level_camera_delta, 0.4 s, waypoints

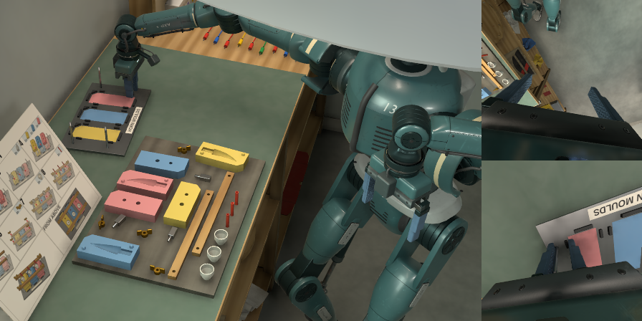R -273 1313 1778, 0 100 -1, -26 -1 -97, 26. L 313 991 976, 0 100 0, 59 0 -81, 110. Base. Camera 1336, 2 66 75, 100 -4 0

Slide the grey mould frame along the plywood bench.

R508499514500500500474 L500500500 B500500500
